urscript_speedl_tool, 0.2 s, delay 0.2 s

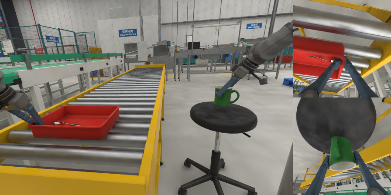R 397 218 732, -39 82 42, -73 0 -69, 80. L -467 256 532, 7 87 49, -99 0 14, 3. Camera 304, -2 30 95, 100 5 0

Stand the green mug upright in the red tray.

speedl(in_tool([-0.108, 0.124, -0.077, -0.04, 0.00, -0.05]), a=5) # right
rq_move(110) # right
speedl(in_tool([0.034, -0.128, -0.020, 0.00, 0.00, 0.00]), a=5) # left
rq_move(255) # left
